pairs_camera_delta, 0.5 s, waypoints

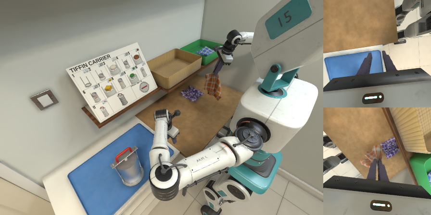R 372 -241 1026, -11 56 82, -9 -83 56, 7. L 60 189 882, 22 58 78, 71 46 -54, 40. Base. Camera 900, -5 -73 -69

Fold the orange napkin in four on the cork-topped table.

R: position x=+10 y=-36 z=-8 rotation rx=+2.3 ry=-6.3 rz=-4.5 grip=-1 | L: position x=+0 y=+0 z=+0
